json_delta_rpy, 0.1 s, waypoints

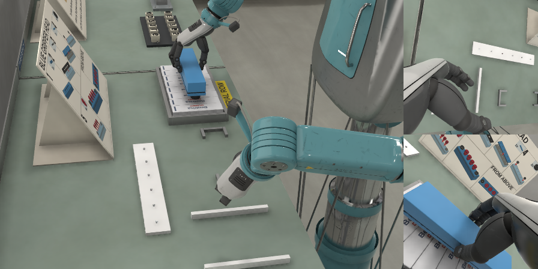R 396 -353 97, 0 -1 -100, 100 0 0, 45, tips 15 17 124, 21 76 126, 4 77 126. L 403 270 190, -37 -83 -41, -59 -13 80, 66, tips 15 -6 124, 21 -88 126, 4 -88 125. Base. Camera 645 1084 805, -17 -82 -54, -98 18 3

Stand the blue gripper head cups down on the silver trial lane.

{"right": {"position": {"x": 0.1, "y": 0.1, "z": -0.4}, "rotation": {"roll": 0.3, "pitch": 0.5, "yaw": -0.1}, "grip": 0.33, "thumb": {"thumb_x": 0.0, "thumb_y": -0.6, "thumb_z": 0.0}, "index": {"index_x": -0.5, "index_y": 0.5, "index_z": 0.0}, "middle": {"middle_x": 0.5, "middle_y": 0.5, "middle_z": -0.1}}, "left": {"position": {"x": -0.5, "y": 0.2, "z": 0.8}, "rotation": {"roll": -0.1, "pitch": 0.3, "yaw": -0.2}, "thumb": {"thumb_x": 0.0, "thumb_y": 0.6, "thumb_z": 0.0}, "index": {"index_x": -0.1, "index_y": 0.2, "index_z": 0.0}, "middle": {"middle_x": 0.0, "middle_y": 0.2, "middle_z": 0.0}}, "base": {"forward": -0.2, "left": 0.7, "turn_left": 0.0}}
